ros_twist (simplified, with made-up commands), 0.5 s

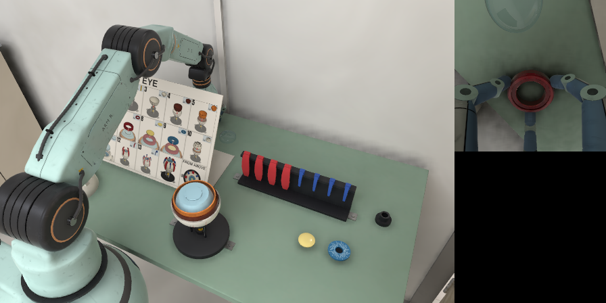R 627 64 816, 0 0 -100, -50 86 0, 63, tips 0 -39 146, 35 20 146, -34 19 146. Base. Camera -224 -506 1646, 62 36 -70, 45 -89 -6

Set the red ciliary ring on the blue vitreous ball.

twist: {linear: {x: -0.015, y: -0.007, z: 0.119}, angular: {x: 0.00, y: 0.00, z: 0.00}}
gripper: {position: 0.048}
thumb: {thumb_x: 0.000, thumb_y: 0.000, thumb_z: 0.000}
index: {index_x: 0.000, index_y: 0.000, index_z: 0.000}
middle: {middle_x: 0.000, middle_y: 0.000, middle_z: 0.000}
cmd_vel: {linear: {x: 0.000, y: 0.000}, angular: {z: 0.000}}
